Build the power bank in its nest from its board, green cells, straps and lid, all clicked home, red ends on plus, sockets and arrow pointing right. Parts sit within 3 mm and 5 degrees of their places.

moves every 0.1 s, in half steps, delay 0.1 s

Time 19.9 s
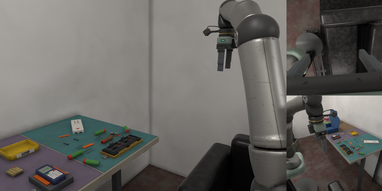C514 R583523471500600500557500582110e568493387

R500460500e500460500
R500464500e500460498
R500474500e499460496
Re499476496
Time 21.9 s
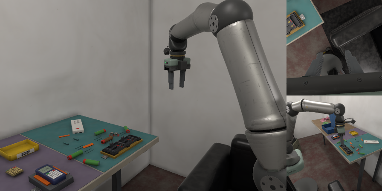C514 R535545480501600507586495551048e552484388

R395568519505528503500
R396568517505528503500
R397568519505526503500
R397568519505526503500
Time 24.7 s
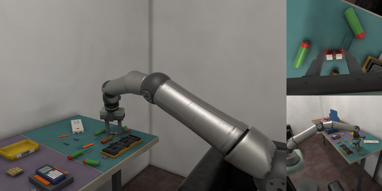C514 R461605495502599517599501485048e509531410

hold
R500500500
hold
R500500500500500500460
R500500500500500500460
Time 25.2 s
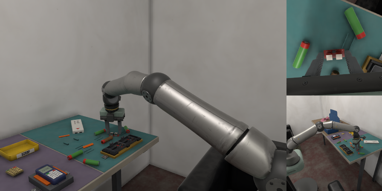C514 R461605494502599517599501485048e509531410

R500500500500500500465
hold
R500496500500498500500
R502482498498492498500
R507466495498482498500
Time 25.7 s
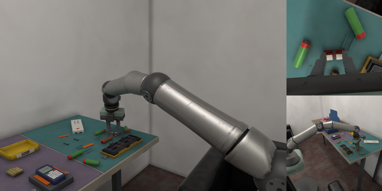C514 R461604494502599517599500487035e509531410

R514470491495458495500e512476494
R522484486492434492500e516474500
R524494485489418493500e526470504
R529494482489410493500
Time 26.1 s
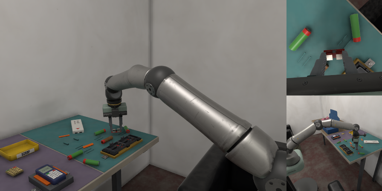C514 R465599492500599513597496525035e512526409

R531496480489404493500
R531494480489404495500
R531494480490404500500
R529496480491404502500
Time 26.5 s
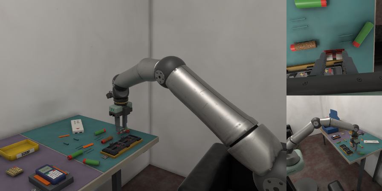C514 R471598489498600505562497578035e519519411

R529496480493402503500
R529496480493402505500
R531494480494404507500
R531494482494406509500
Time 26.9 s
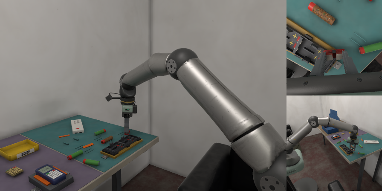C514 R477597484495600497492503600035e528513414

R529494482495408511500
R527496482495416511500
R520496486498438510500
R510498492498460508500
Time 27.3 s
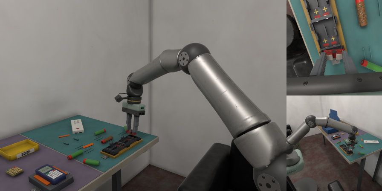C514 R485596479492599488426502567035e538510416

R505500497499480504500
hold
hold
hold
R503504503502502498500
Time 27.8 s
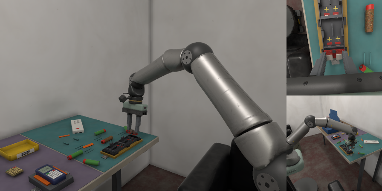C514 R485596479491599486417500556035e540509417

R506508508505502497500
R505510505
R502510502
R500510500
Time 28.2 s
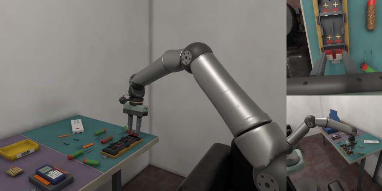C514 R486598480492599488418500557035e540509417

R500508500
R498506500
R498504500
R500504500
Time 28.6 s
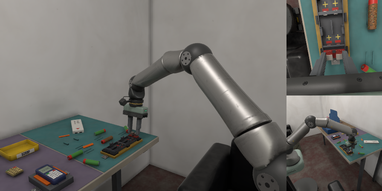C514 R486599480492599488418500557035e540510417

R500508500
R500512500
R500520500
R500530500
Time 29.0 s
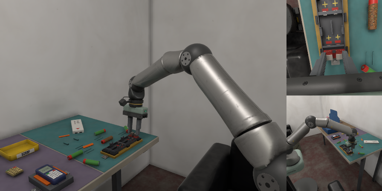C514 R486600480492599489418500557035e539510418

R500540500
R502542500
R502536500
R502526500
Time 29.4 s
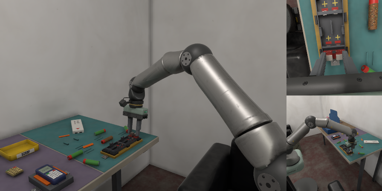C514 R486600480492599489418499557035e540510418

R502516500
R502514498
R502514498500500498500
hold
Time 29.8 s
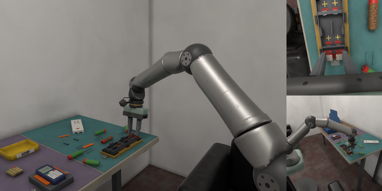C514 R486600480492599489418499557035e540510418

hold
R502504500
R500494498496500499500
R499486496491500504500
R495484493487500511500
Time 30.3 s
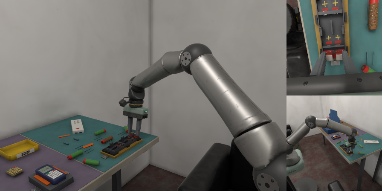C514 R486600480492599489418500557035e540510418

R497492495
R497498497497500503500
R498500500
hold
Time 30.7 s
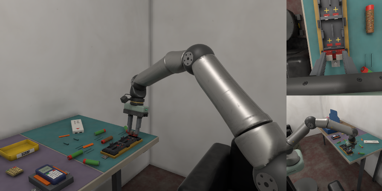C514 R485598479487598482418499557035e542510419

hold
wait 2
R500502498
hold
hold
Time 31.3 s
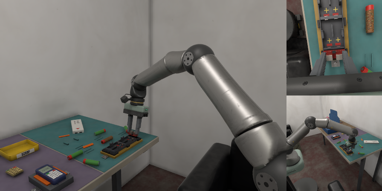C514 R486598479487598482418499557035e542510419

hold
R500504502
R500508502500498498500
R500510500
R500508500
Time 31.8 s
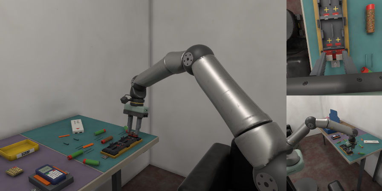C514 R486599479488598482418500557035e542511419

R500506500
hold
R500506498
R500508500
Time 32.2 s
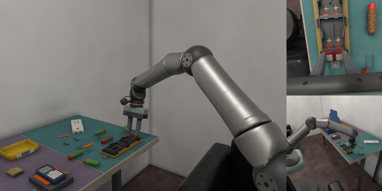C514 R485600479488598482417500556035e541511420

R500508500
R500506500
R500504500
hold
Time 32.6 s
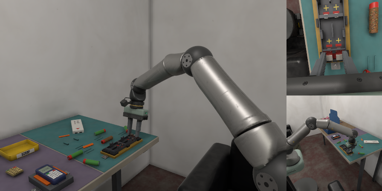C514 R485602479488598482417500556035e541512420

hold
R500500500502500500510
R500500500502500500509
hold
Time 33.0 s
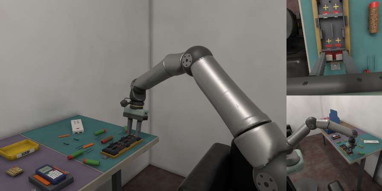C514 R485602479488598483417499556045e541512420

hold
hold
R500490500
R502482498500500498500
R514486493512500491500
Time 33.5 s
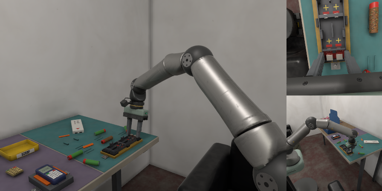C514 R485601479488598483417499556044e541511420

R524498485522500485500e486456452
R525504481522500485500
R521508488517500488500
R513510495510500492500
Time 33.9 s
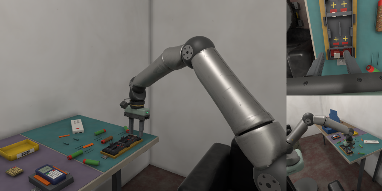C514 R490600476497600496417500556044e539504412

R503512497
R500518500
R500526500
R500526498
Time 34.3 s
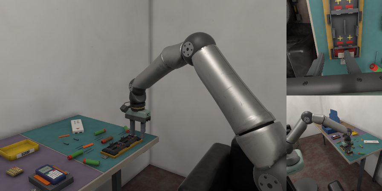C514 R491601475499600501417499556043e539502409

R500522498
R500508498
R500494500
R500492500
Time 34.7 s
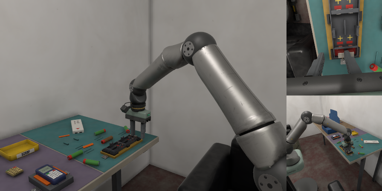C514 R491601475499600502417498556044e539502409

R500494498
hold
hold
R492492492500500500532
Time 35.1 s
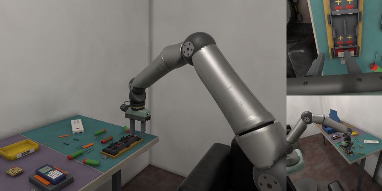C514 R491600475500600500417500556044e539502409

R480484479500498500500
R457488453500492500500
R434496429500488500500
R418496411500484500500
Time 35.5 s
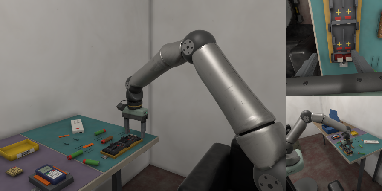C514 R487598470500600500416500554076e538500406

R415496405498482500500
R411498404498482500500
R411498404500484500500
R413498406500484500500
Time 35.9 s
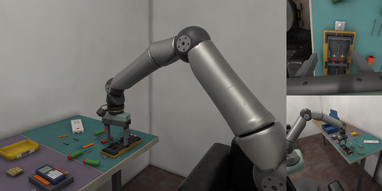C514 R468597449500600500410500543076e531499398

R420498412500484500500
R441498435500488500500
R462498458500492500500
R484500482
